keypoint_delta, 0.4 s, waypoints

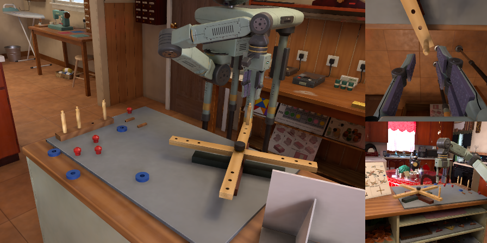R 267 348 1052, 0 100 0, -75 0 66, 34. Base. Camera 556, 2 41 91, 100 -4 0

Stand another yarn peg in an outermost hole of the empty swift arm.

R500500500499500499499500499 B508505500
